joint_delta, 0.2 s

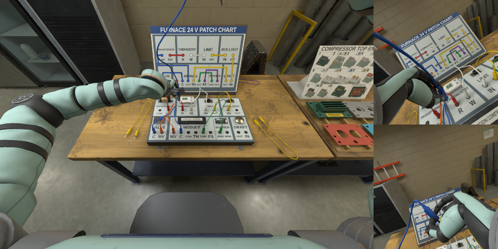R joints 97 64 -46 118 86 -91 160, 505 -63 518, 44 77 -47, 87 -50 0, 3, tips 16 26 90, 17 47 92, 6 37 53. L joints 75 46 -66 107 60 -79 112, 557 42 189, 16 -30 -94, -99 -4 -15, 0, tips 12 -30 104, 20 -48 106, 4 -38 102. Torso joints 274. Base. Head 0 49. Camera 119 0 572, 58 0 -81, 0 -100 0

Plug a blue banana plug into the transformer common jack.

R434510488561429523531497t501508497i500494497m500500500 L492550506496529532431499t504487495i497513495m500500500 E500499
